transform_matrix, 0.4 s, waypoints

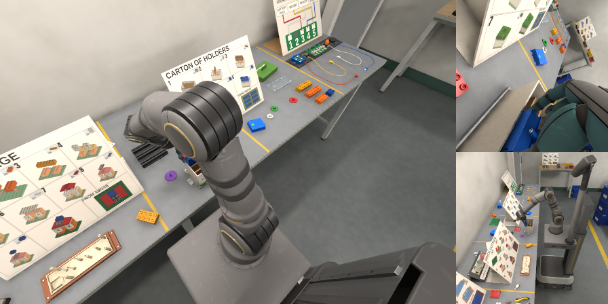R 374 -43 899, -25 -3 -97, 0 -100 3, 38, tips 13 4 104, 13 72 105, 5 37 58. Base. Head -40 55. Camera -5 112 1466, 44 -37 -82, -64 -77 0
matrix: 0.969 0.004 -0.248 0.374 -0.003 -1.000 -0.028 -0.043 -0.248 0.028 -0.968 0.899; gripper: 0.038; thumb: 0.013 0.004 0.104; index: 0.013 0.072 0.105; middle: 0.005 0.037 0.058
base: 0.000 0.000 0.000
head: -0.698 0.958

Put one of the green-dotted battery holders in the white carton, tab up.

matrix: 0.969 0.004 -0.248 0.374 -0.003 -1.000 -0.027 -0.043 -0.248 0.027 -0.968 0.898; gripper: 0.043; thumb: 0.013 0.000 0.104; index: 0.013 0.077 0.105
